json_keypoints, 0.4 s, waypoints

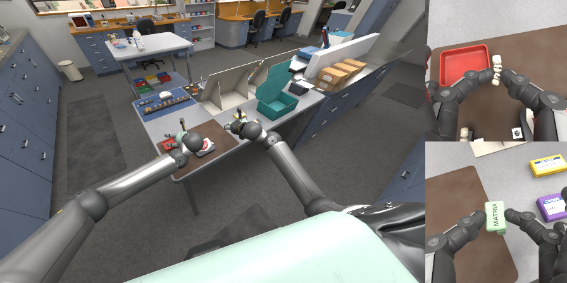R 662 -282 974, 82 -1 -57, 0 -100 3, 18, tips 0 -20 145, 23 78 145, 0 16 146, -23 78 145. L 655 -6 958, 76 17 -62, 11 -99 -13, 3, tips 0 13 144, 23 -78 145, 0 -8 145, -23 -78 145. Base. Camera 130 -23 1498, 63 -18 -75, -27 -96 0
{"right": {"points": [562.7, -280.7, 1041.9, 661.4, -263.1, 973.2, 661.6, -301.3, 974.3], "thumb": [0.0, -19.6, 144.6], "index": [23.0, 77.7, 145.1], "middle": [0.0, 16.3, 146.1], "ring": [-23.0, 78.2, 145.3]}, "left": {"points": [563.5, -26.5, 1033.3, 656.3, -17.6, 956.9, 653.7, 5.3, 960.0], "thumb": [0.0, 12.6, 143.7], "index": [23.0, -77.6, 145.3], "middle": [0.0, -8.3, 145.1], "ring": [-23.0, -77.6, 145.3]}, "base": [0.0, 0.0, 0.000]}

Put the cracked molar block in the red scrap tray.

{"right": {"points": [562.9, -280.5, 1041.9, 661.6, -270.6, 973.4, 661.7, -293.5, 974.0], "thumb": [0.0, -9.2, 141.2], "index": [23.0, 77.8, 145.5], "middle": [0.0, 0.2, 140.0], "ring": [-23.0, 77.8, 145.5]}, "left": {"points": [586.2, 33.7, 1004.4, 679.9, 47.3, 930.1, 677.7, 66.9, 933.5], "thumb": [0.0, 1.5, 138.9], "index": [23.0, -76.9, 145.7], "middle": [0.0, 8.8, 136.8], "ring": [-23.0, -76.9, 145.7]}}
